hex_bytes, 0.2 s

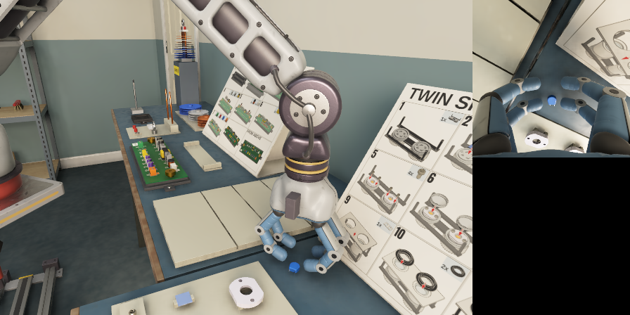R 101 332 402, 2 100 1, 85 -1 -53, 28, tips 18 -22 131, 18 22 131, -18 22 131, -18 -22 130. Base. Camera 339, 0 37 93, 100 0 0

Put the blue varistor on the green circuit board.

7FF800839800800800C82800800800800800800800800800800800800800800800
